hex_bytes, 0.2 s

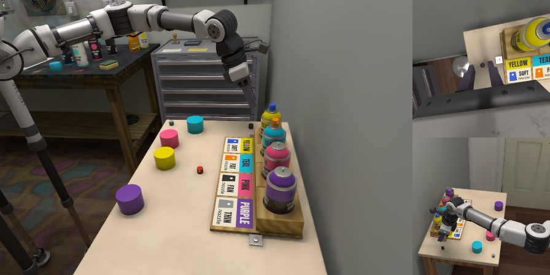R 119 303 687, 38 92 -4, -10 0 -100, 30. Camera 1248, -3 52 85, 100 6 0

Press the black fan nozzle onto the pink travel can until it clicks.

76A7D89498048097EABA3
